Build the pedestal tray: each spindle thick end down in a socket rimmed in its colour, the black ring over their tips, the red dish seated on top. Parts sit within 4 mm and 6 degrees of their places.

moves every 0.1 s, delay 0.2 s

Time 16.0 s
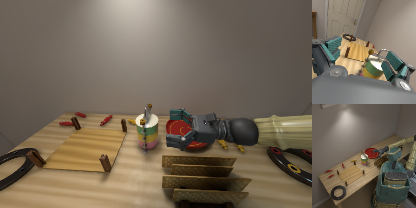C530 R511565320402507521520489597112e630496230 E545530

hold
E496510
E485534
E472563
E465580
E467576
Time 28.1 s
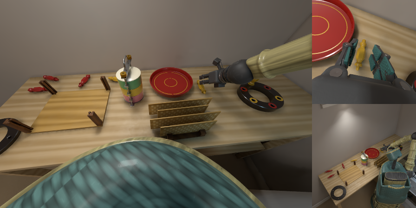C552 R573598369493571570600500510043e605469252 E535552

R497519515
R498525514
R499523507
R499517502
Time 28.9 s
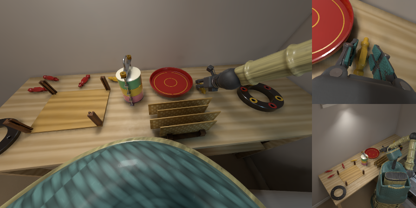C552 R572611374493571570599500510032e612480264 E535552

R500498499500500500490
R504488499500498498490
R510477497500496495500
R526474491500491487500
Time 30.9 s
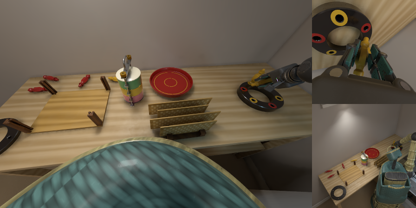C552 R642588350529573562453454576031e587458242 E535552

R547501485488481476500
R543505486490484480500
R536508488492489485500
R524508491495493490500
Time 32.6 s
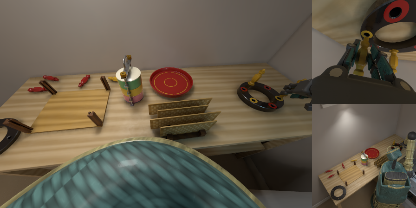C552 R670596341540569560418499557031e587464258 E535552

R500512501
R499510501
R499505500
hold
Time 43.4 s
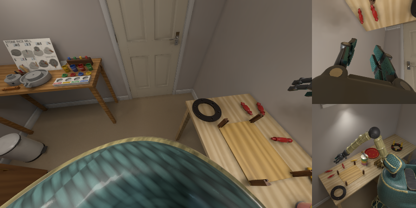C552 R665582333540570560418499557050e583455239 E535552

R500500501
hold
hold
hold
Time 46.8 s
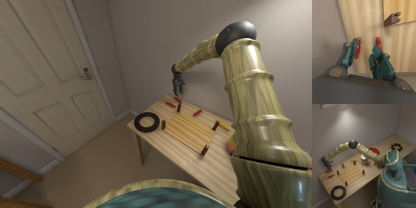C540 R553643456522597494411517458042e564527359 E492540

R501523519493498497500
R500514513497498498500
R500508507499499498500
R501503503
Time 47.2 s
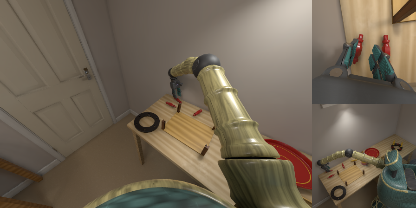C540 R554655464526595482413515453042e555550367 E492540

R500501501
R500499501500500500500
hold
hold
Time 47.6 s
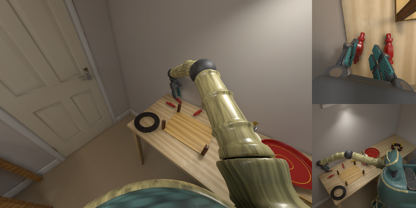C540 R554656465527594482413516453042e554552367 E492540

R505509503
R510519507
R510526507500499500500
R506525505
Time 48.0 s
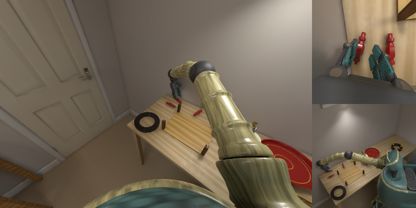C540 R556659467527594481413516453042e554557369 E492540

R502519502
R499512500501500500460
R499506499501500500460
R500502500500500500463
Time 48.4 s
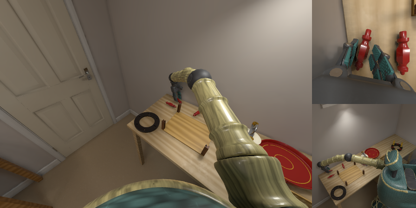C540 R558668468527594482414516452037e554565369 E492540

hold
R499501498
R495492495501500500500
R491482491502500501500
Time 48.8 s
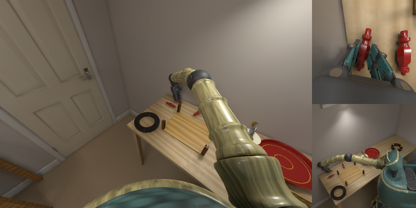C540 R558668468527594482414516452029e554565369 E492540

R493470484505500501500e515447490
R497466477509501502500e523432483
R502464474512501504500
R505463474514501504500
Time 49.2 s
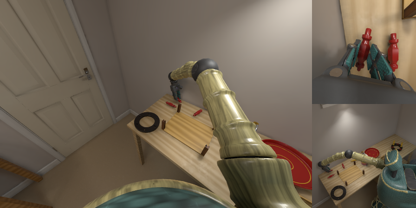C540 R555658462526596490413519454028e559543365 E492540

R507461475516501505500
R506459475518501505500
R507456475520502506500
R508454474521502506500
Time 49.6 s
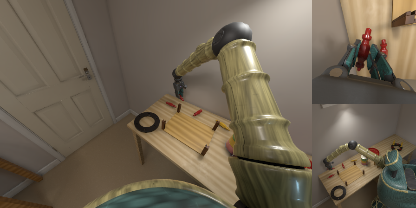C540 R557642451519597514411523460028e567512350 E492540

R509451473522501507500
R509449471522501507500
R510449469521501507500
R509457469517501506500
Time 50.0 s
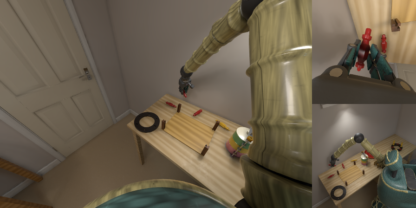C540 R561621439510589545408525471028e564485329 E492540

R508466471512501504500
R507480478508501502500
R505491484504500501500
R502498492502500501500
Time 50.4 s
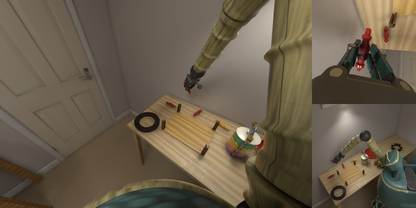C540 R565606427505578562406524477028e552471312 E492540

hold
hold
R499500500
hold
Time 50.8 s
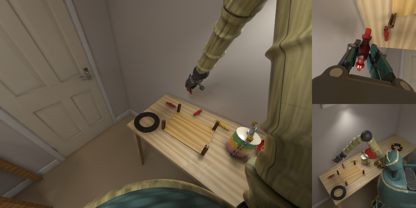C540 R565606425504577563406524477028e551470310 E492540

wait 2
R499500500
hold
R499499499
R499499499
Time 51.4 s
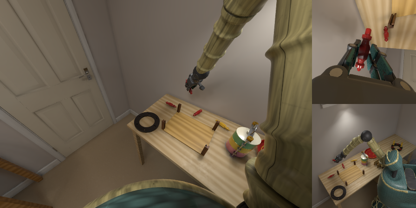C540 R565606425504577563406524477028e550470310 E492540

hold
B500500499
B500500495
B500500487
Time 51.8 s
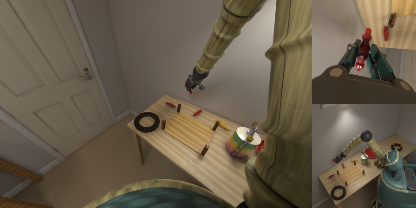C540 R565605424504577563406524477028e550470310 E492540

B500500479
R502500499 B500500471
B500500464
B500500457
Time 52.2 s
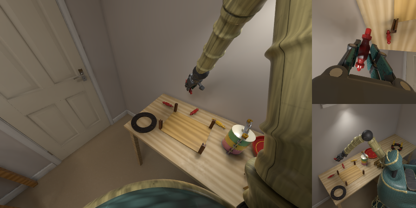C540 R565605424504577563406524477028e550470310 E492540

B500500451
R501499499 B500500444
B500500438
B500500433
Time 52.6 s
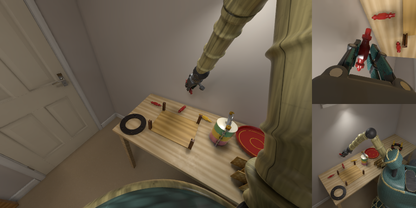C540 R566606424504577563406524477028e551470310 E492540

B500500429
R500499499 B500500425
B500500422
B500500419
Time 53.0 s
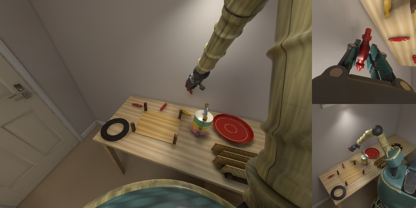C540 R566606424504577563406524477028e551470310 E492540

B500500417
B500500417
B500500416
B500500416
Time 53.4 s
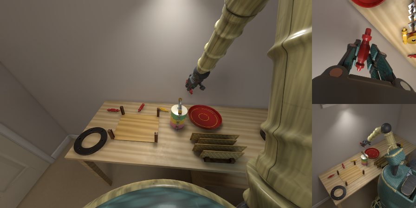C540 R566606424504577563406524477028e551470310 E492540

B500500417
B500500419
B500500422
B500500425
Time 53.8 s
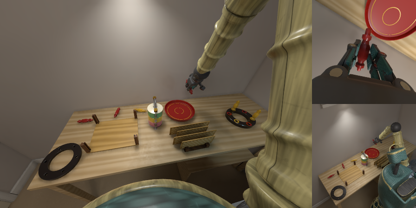C540 R566606424504577563406524477028e551470310 E492540

B500500429
B500500433
B500500439
B500500444
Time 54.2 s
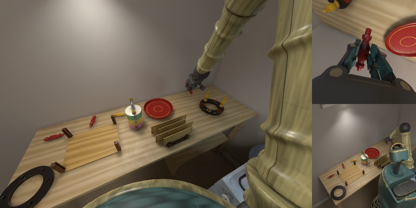C540 R566605424504577563406524477028e551470310 E492540

R498500500 B500500450
B500500457
B500500464
B500500471
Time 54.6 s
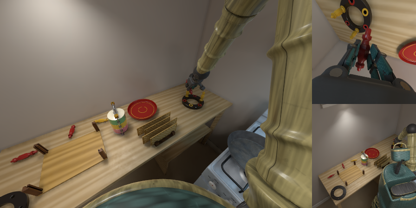C540 R566606424504577563406524477028e551470310 E492540

R499499500 B500500478
R498499500 B500500486
R497500501
hold
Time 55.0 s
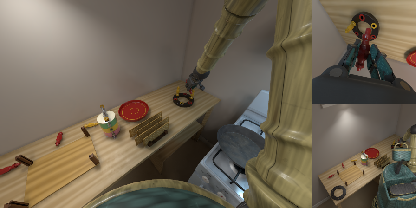C540 R565605424504577563406524477028e551470310 E492540

hold
hold
hold
R495507510502500502500
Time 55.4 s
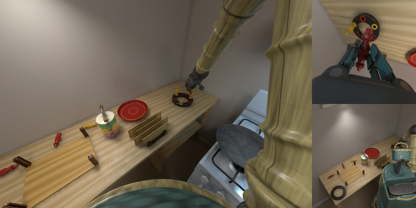C540 R565606425504577563406524477028e550470310 E492540

R490517523506499504500
R485528536511499507500
R482536542515499510500
R482541543519498512500
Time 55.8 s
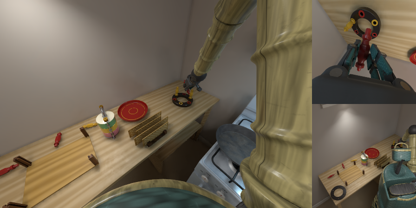C540 R561612433499572569404520478028e544477320 E492540

R483545540521497513500
R484547538521497513500
R486546536520498513500
R488540530516499511500
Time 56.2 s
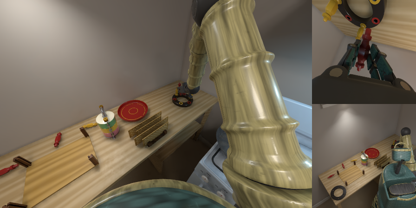C540 R554631451486549586403508479028e536501343 E492540

R490532524512499507500
R493521516508499504500
R495513510504499503500
R497506505
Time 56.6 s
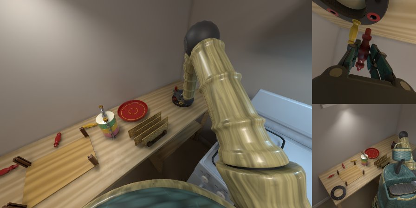C540 R550645462480531593402501478028e539522356 E492540

R499501501501500500500
hold
hold
hold
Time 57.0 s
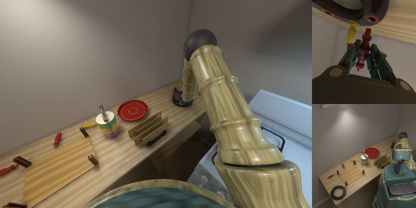C540 R550647464479529593402500478028e539524357 E492540

R500500500
R500500500
R501500500
hold
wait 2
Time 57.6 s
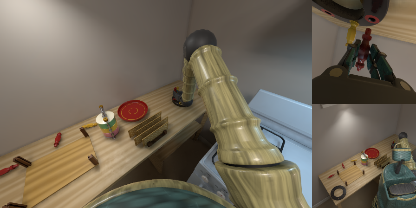C540 R550647464479529593402500478028e540524357 E492540

R501504498499500503500
R502508496499500505500
R502511497
R501512499
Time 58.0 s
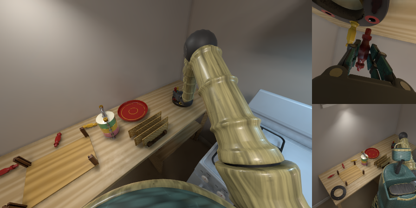C540 R550648463478529593402497478028e542525358 E492540

R499512499
R499513499
R499512499
R499511500e497509503
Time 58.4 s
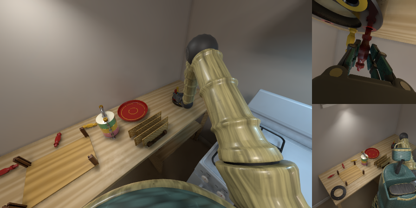C540 R551653463478529593403496478028e543530360 E492540

R499505500e497505502
Re499502501
hold
R500501500
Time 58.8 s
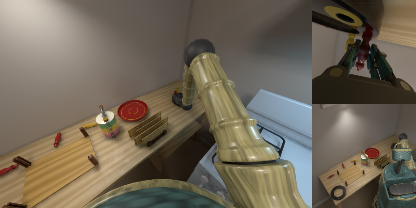C540 R551657463478528593402496478028e542532361 E492540

R500501500499500500522
hold
hold
hold
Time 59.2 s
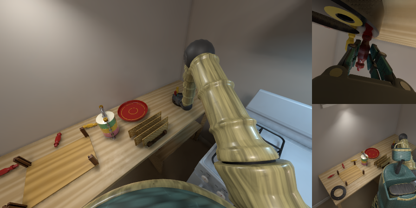C540 R551657463478529593402496478032e542532361 E492540

R500497498
R502490492
R502480483
R498468473497499497500
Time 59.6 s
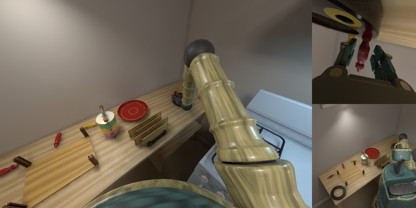C540 R551657462478529593402496478050e542530360 E492540

R493458467494499493500
R489452468490498488500e468441461
R486451472486497483516
R486450477483496481500
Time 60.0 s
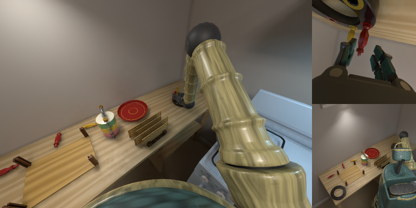C540 R549642450479536591403501477050e535510348 E492540

R488451479482495481500
R489452479482495482500
R489455479484495484500
R489461480487495487500
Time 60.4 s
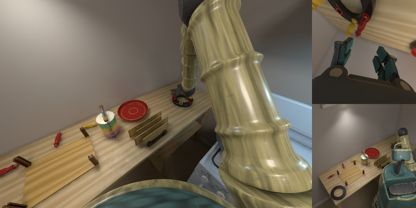C540 R544622440487561578407520468066e528486327 E492540

R490469482490496491500
R492481485493497494500
R494491488
R495497493498499499500
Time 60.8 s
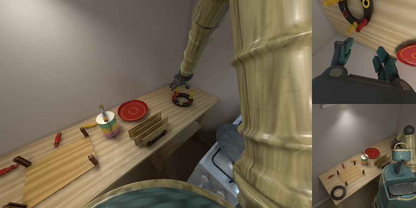C540 R539606432494575566414529459066e540473314 E492540

hold
hold
hold
R500500500
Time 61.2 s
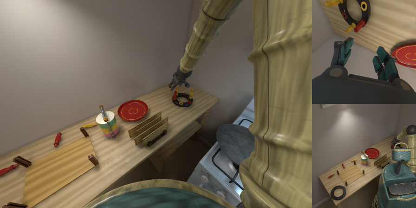C540 R538605429494577564415529457066e542472312 E492540

hold
B500500504
B501500511
B501500520
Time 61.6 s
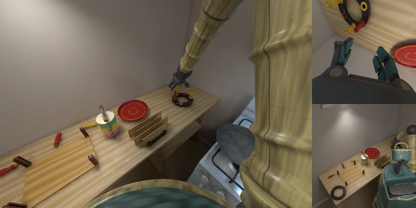C540 R538605429494577564415529457066e542472313 E492540

B501500528
R497500500 B502500536
B503500543
B503500550
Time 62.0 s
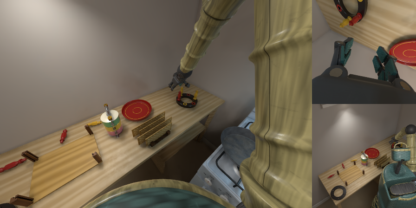C540 R538605429494577564415529457066e541472313 E492540

R499500501 B503500556
B503500562
B503500568
R498500499 B504500573
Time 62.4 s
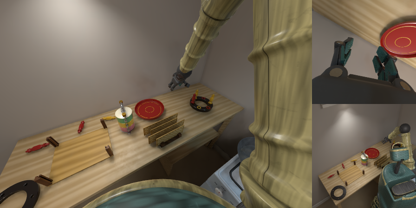C540 R537605430494577564415529457066e540472314 E492540

B504500576
B504500579
B505500582
B505500583
